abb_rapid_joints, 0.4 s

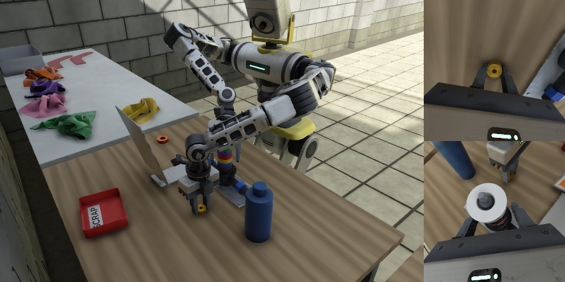R joints 115 -2 -121 109 -134 40 -83, 412 143 97, 50 50 -71, 71 -70 0, 72. L joints 99 24 -124 64 112 -67 119, 563 199 16, 0 -1 -100, -100 5 0, 30. Torso joints 393. Base. Camera 965 749 644, -55 -66 -51, -76 65 -3
T_ROB_R: MoveAbsJ [114.8,-1.8,-121.5,109.3,-133.7,40.4,-83.1], vmax, fine, tool0;
T_ROB_R: g_MoveTo 71.5;
T_ROB_L: MoveAbsJ [98.9,24.3,-123.7,63.8,112.3,-67.3,119.4], vmax, fine, tool0;
T_ROB_L: g_MoveTo 30.3;
Set_torso [392.6];
Set_base [0.0,0.0,0.0];

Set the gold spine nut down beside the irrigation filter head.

T_ROB_R: MoveAbsJ [114.8,-1.7,-121.5,109.3,-133.8,40.3,-83.1], vmax, fine, tool0;
T_ROB_R: g_MoveTo 25.4;
T_ROB_L: MoveAbsJ [98.8,24.4,-123.8,64.0,112.1,-67.1,119.6], vmax, fine, tool0;
T_ROB_L: g_MoveTo 59.0;
Set_base [-0.2,0.0,0.0];
